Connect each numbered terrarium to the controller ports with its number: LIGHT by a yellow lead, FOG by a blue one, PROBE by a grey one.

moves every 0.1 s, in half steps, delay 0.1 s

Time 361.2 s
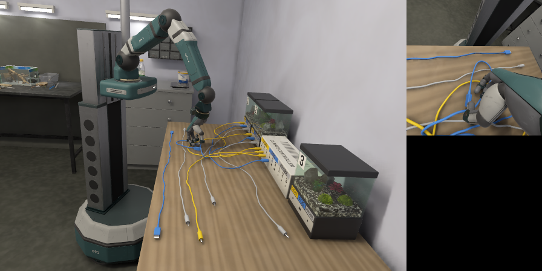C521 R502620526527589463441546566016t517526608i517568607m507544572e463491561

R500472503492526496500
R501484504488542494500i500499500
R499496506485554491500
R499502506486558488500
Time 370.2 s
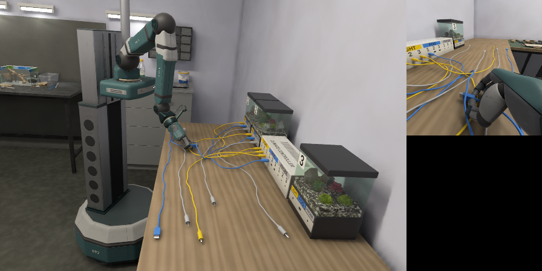C521 R496621525564576505507500400000t517534608i519552610m506544564e458495550

R482474473500508500500
R489482483
R495490491
hold
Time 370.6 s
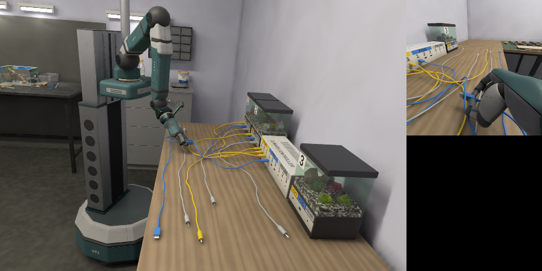C521 R492616520565576501502500400000t517534608i519552610m506545562e452490550

hold
hold
R499496498496496505500
R498490494490490513500
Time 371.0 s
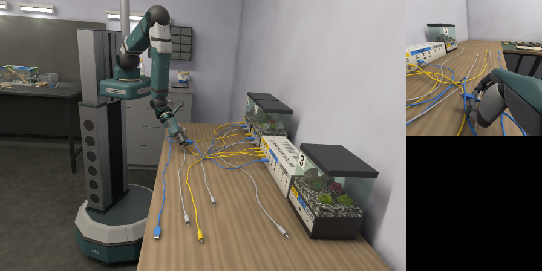C521 R491616519564577501502499400000t517534608i519552610m506545562e452490550

R495482491483480523500
R494478489477472533500
R495474486474466538500
R495472486472462539500
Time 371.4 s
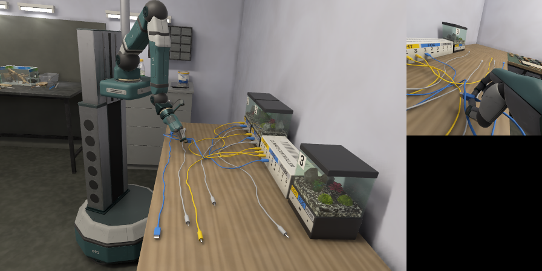C521 R490612517549587499520488403000t517534608i519552610m506545562e449485552

R495472486472462539500
R493472488472460539500
R493472488472460539500
R495474486472460539500
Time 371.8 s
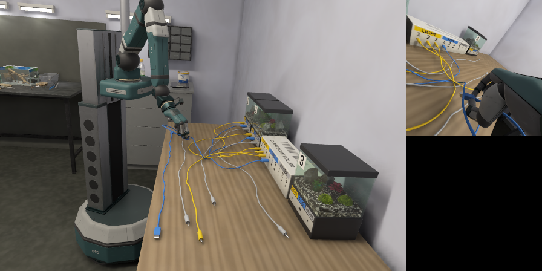C521 R487607514523597490551479417000t517534608i519552610m506545562e444478557

R495476486474460538500
R494478489479464534500
R495484494484474525500
R498490497489482516500
